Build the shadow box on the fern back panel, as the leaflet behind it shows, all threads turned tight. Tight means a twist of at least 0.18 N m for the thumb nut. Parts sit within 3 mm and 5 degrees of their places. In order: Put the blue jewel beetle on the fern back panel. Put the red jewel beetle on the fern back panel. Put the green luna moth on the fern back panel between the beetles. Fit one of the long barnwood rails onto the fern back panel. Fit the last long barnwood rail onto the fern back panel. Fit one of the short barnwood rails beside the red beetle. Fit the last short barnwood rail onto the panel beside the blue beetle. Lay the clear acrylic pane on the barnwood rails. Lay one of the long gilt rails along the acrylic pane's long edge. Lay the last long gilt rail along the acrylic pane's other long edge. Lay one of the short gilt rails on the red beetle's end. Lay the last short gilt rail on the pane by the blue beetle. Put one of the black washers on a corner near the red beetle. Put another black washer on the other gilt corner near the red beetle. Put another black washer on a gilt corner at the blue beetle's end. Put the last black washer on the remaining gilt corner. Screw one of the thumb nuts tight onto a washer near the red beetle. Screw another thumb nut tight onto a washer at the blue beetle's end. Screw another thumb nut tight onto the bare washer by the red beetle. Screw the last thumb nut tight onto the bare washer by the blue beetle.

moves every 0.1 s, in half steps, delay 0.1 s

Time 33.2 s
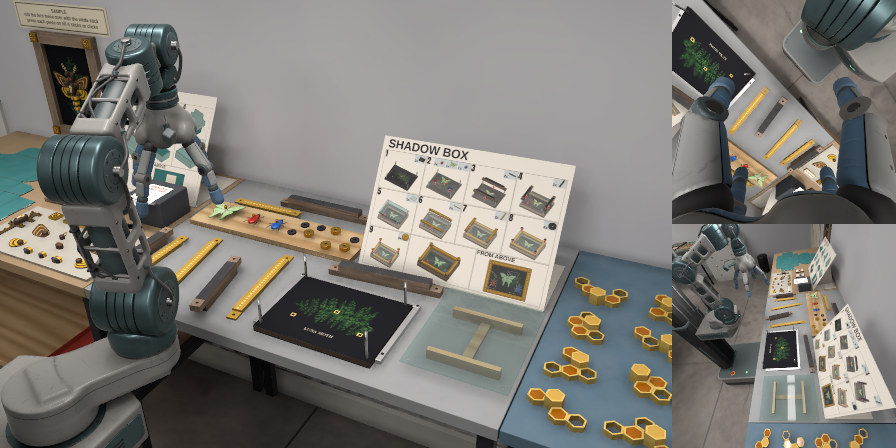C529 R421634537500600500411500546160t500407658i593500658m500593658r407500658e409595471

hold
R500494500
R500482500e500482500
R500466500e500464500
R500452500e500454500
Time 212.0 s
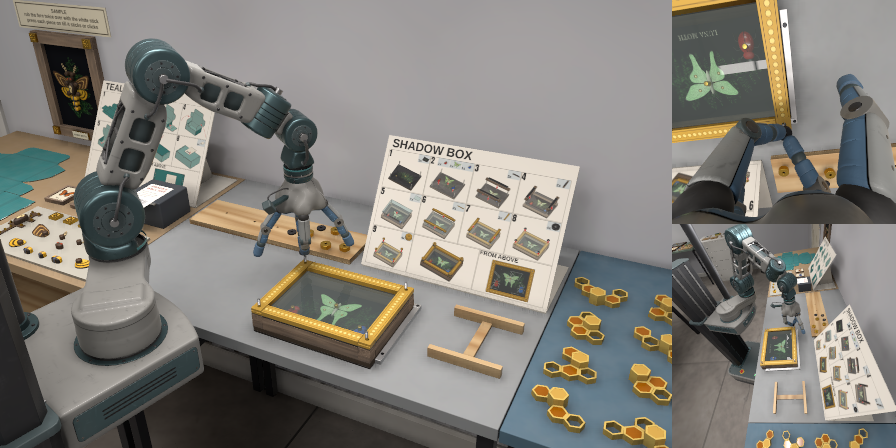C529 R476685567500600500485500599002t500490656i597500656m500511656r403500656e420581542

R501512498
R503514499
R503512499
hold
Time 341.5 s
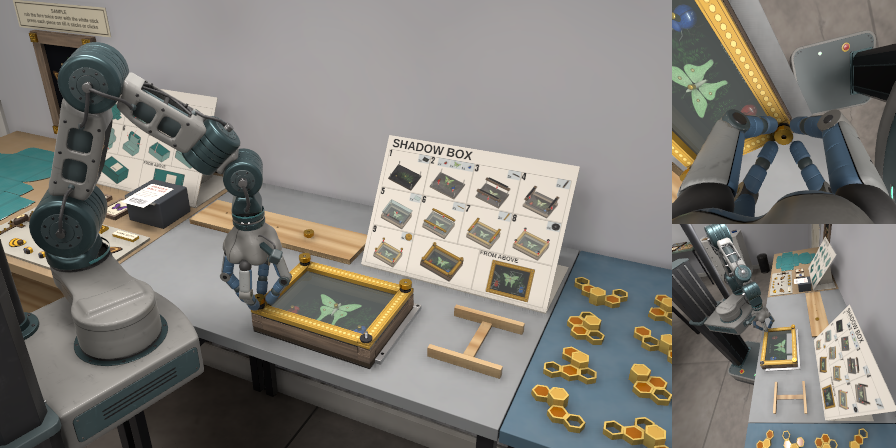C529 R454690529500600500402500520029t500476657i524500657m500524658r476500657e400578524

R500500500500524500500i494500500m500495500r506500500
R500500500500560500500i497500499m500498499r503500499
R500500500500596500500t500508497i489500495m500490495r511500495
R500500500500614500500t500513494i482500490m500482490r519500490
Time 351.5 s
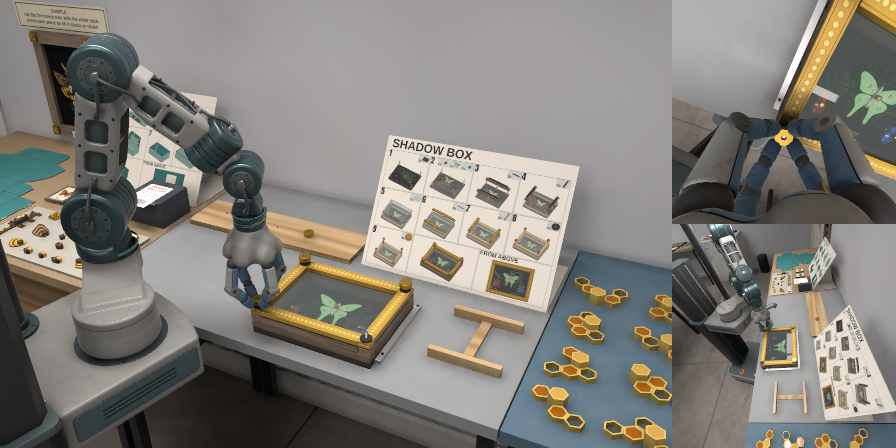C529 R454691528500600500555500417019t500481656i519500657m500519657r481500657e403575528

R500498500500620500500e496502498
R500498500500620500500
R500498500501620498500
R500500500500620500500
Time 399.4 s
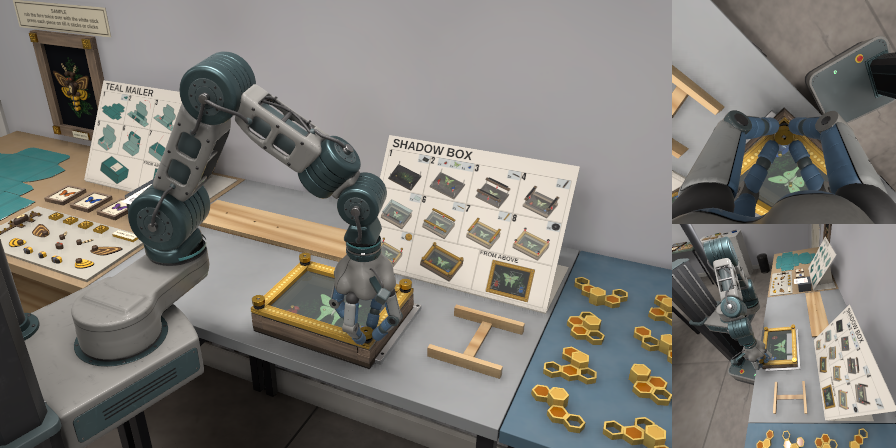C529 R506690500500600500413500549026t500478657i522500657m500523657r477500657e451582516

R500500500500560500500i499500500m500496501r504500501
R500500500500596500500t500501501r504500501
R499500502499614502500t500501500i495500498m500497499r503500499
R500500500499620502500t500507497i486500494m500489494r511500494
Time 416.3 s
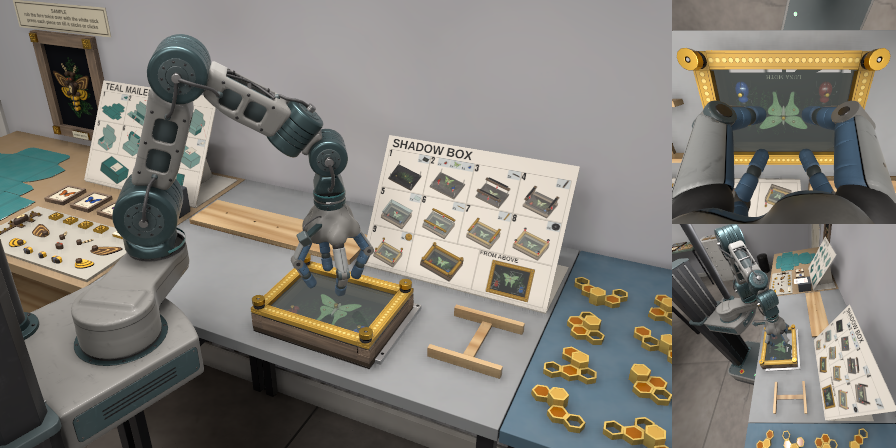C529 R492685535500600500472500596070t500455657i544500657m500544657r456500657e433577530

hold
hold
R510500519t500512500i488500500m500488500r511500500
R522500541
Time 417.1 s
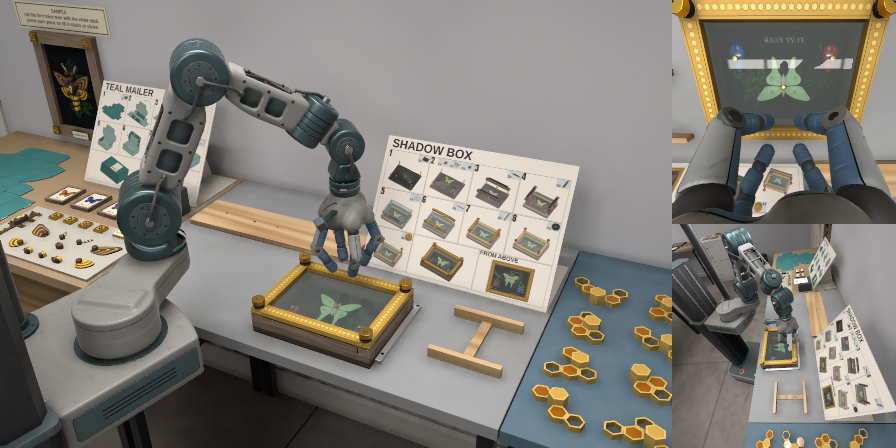C529 R500685551500600500472500596039t500471657i529500657m500529658r469500657e440580535

R537544569t500503500i496500500m500496500r504500500
R525564540
R513562516r498500503
R504548506t500507497i489500495m500489495r510500496
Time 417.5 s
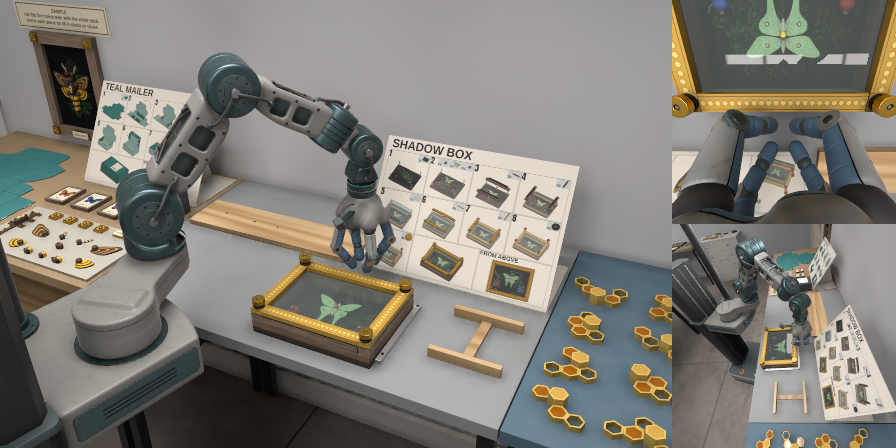C529 R507695563499600499472500596029t500475657i523500657m500523657r475500656e450589543

R498526499t500500501i501500500m500499500r499500500
Rt500499501i502500501m500502501r499500501
hold
hold
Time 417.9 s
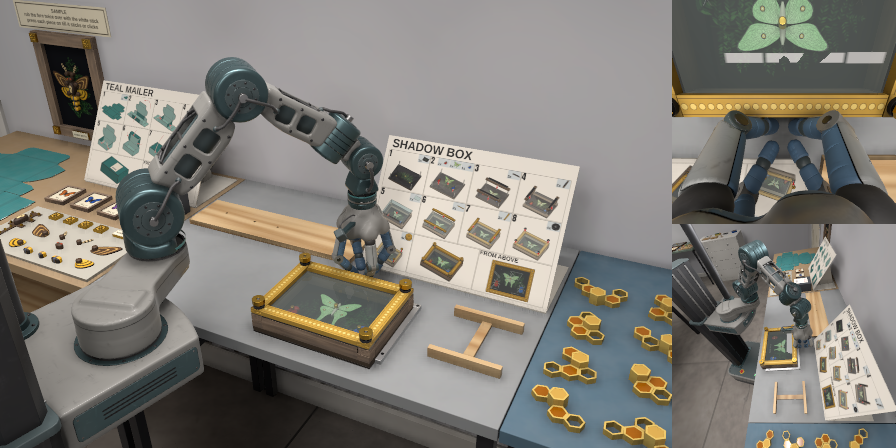C529 R507700564500600500472500596025t500477657i522500656m500522656r476500656e453591544

R500500496t500498501i502500501
R499500493
R497500492t500497501i502500501m500501500
R497500490t500497500
R496502490i503500501
R496502490i504500501
R496502490t500496501
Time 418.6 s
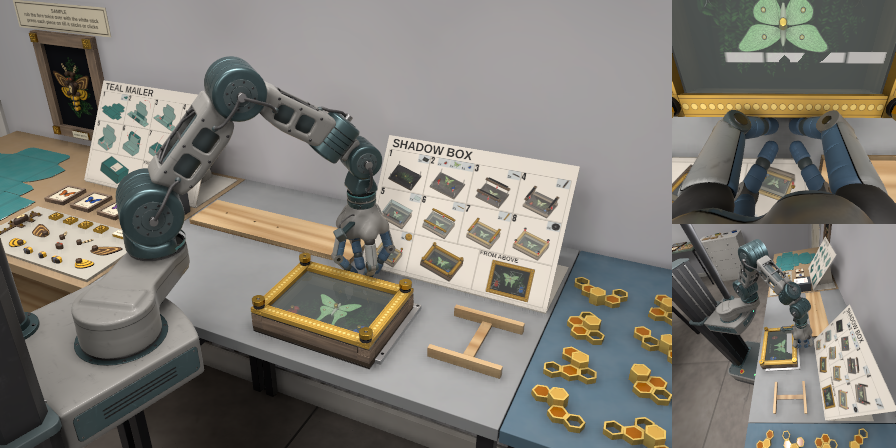C529 R507699564500600500472500596028t500477657i522500657m500525657r475500657e452591544

R494502489i505500501
R494502487t500495502i505500502
Ri506500502
R497502490
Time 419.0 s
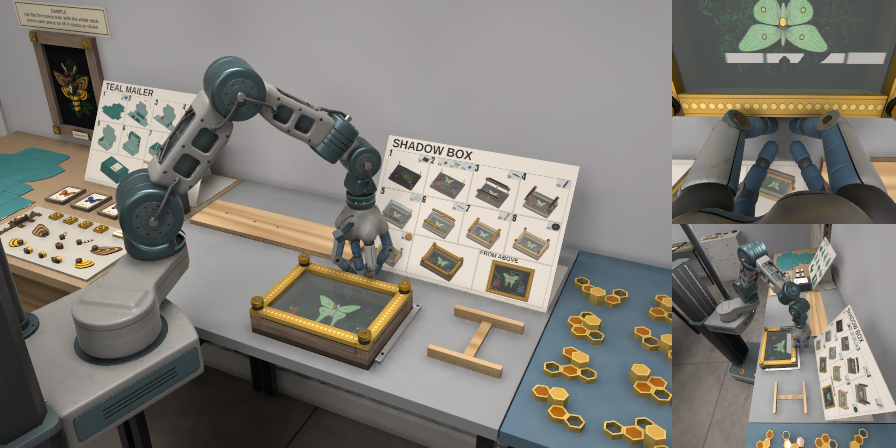C529 R507699563500600500472500596030t500476657i523500657m500525657r475500657e452591543

R497500492i506500502
R496488494
R498474495
R499458497t500497501
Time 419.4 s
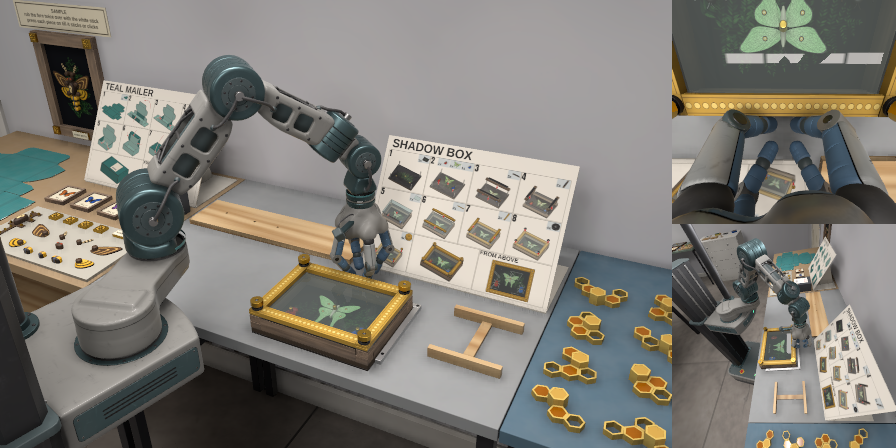C529 R506698562500600500472500596032t500474658i526500658m500525657r475500657e452590543

R500450500t500501500i499500500
R498456499t500503499i497500499
R497468497i496500499
R499484497
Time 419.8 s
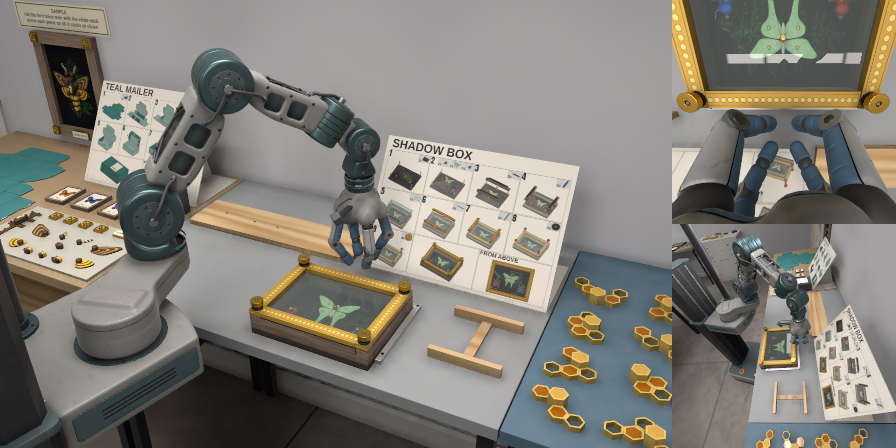C529 R506689562500600500472500596031t500474658i527500658m500525657r475500657e448587541

R501494498
hold
hold
R489498480t500494500i506500499m500506500r494500500
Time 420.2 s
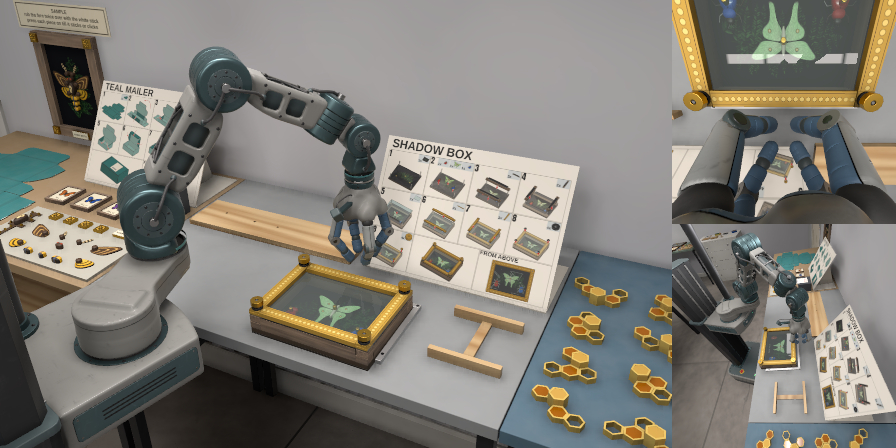C529 R506687561500600500472500596030t500475657i525500658m500525657r475500657e447586541

R478496459t500482500i518500499m500518500r482500500
R464494436t500481500i519500500m500519500r481500500
R454492421t500487500
R452492416
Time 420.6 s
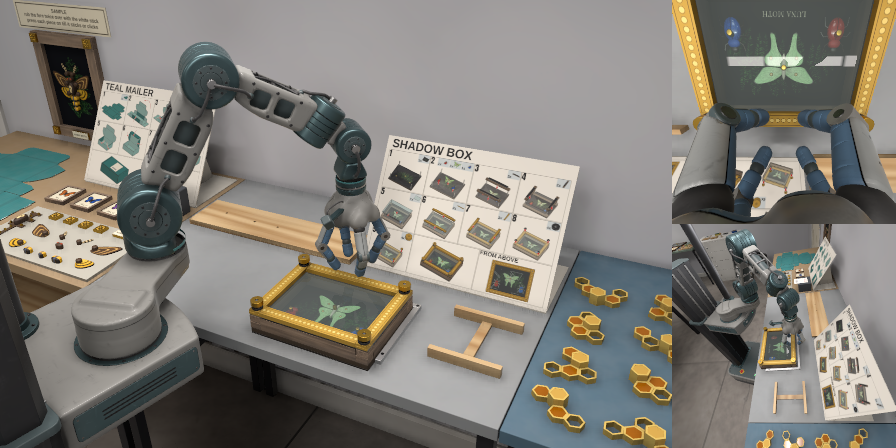C529 R501686551500600500472500596063t500458658i540500658m500540658r460500658e443583537

R455492419
R464494436
R475496455
R487498478
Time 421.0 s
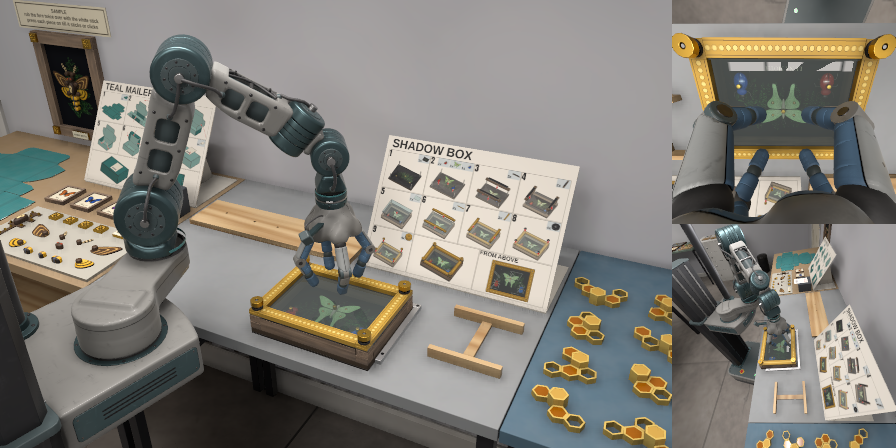C529 R492685536501600501472500596069t500456658i544500658m500544657r456500658e434578531

R497500492
hold
R500500500
R498500499500504500500t500506500i493500500m500494500r506500500
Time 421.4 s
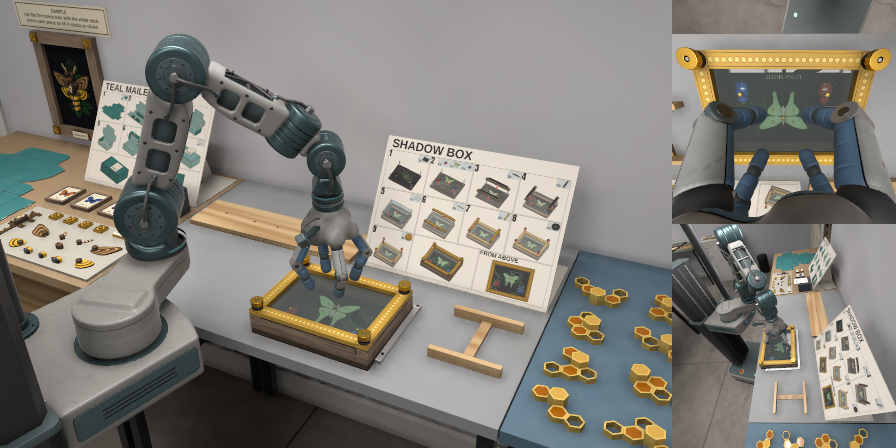C529 R491685534500600500472500596069t500456658i544500658m500544657r456500658e433577530

R490500498500520500500t500512500i487500500m500488500r512500500
R480500496500540500500t500512500m500488500r512500500
R465500495500562500500
R455500493500578500500t500507497i489500496m500489496r511500496
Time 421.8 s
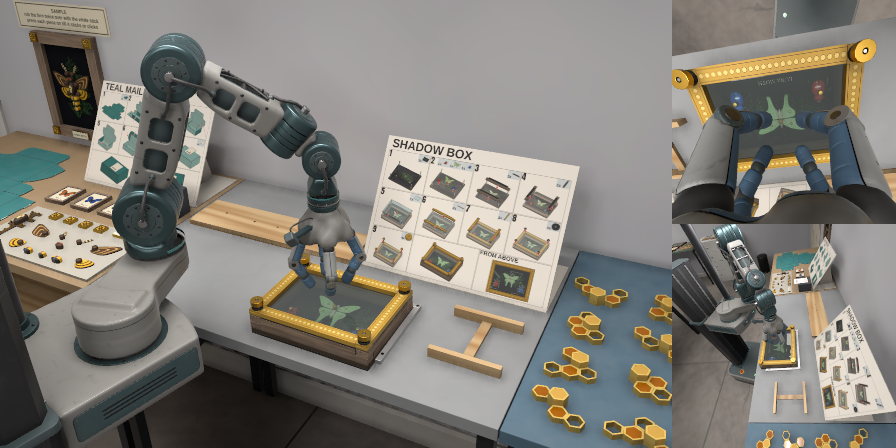C529 R488685534500600500492500600048t500467658i533500658m500534658r466500658e431577530

R452500491500588500500t500504500i496500500m500496500r504500500
R449502492500592500500t500507497i489500496m500489496r511500496
R449502492499592502500t500513495i481500491m500481492r519500492
R449502492499592502500t500501500i497500500m500498500r502500500
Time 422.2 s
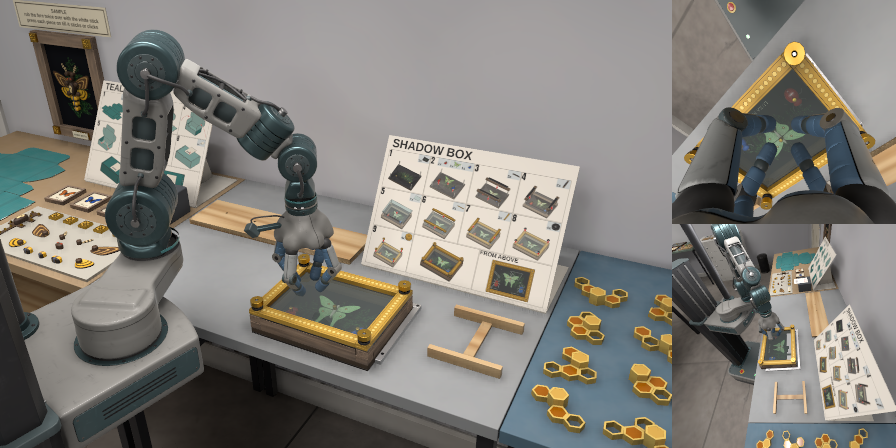C529 R477685532501600500554500584032t500474656i524500655m500525655r475500655e422575530

R450502490500592500500t500504499i493500498m500494498r506500498
R450500490500594500500t500492504i513500506m500512506r488500506
R449500492502594501500
R449502492502592501500
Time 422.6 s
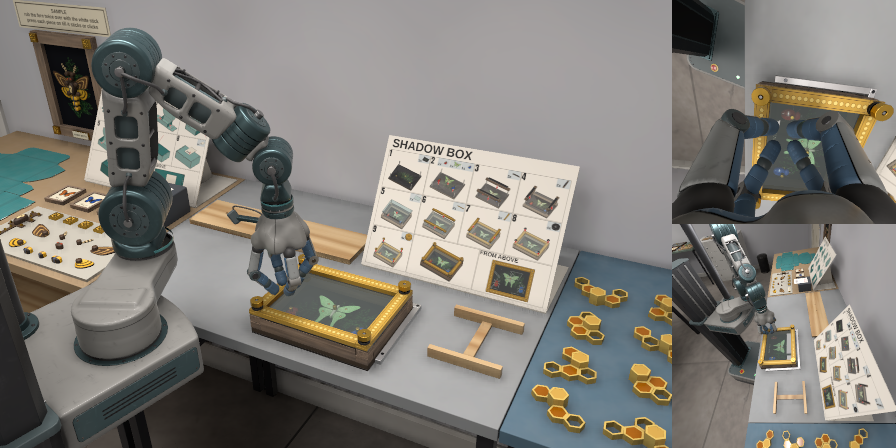C529 R467685530501600500595500531027t500476656i521500655m500522655r478500655e412574530

R449506492499592502500e454502496
R452508491499588502500e458504492
R463514491500572500500r499500500e477500497
R470520494500552500500e487504488
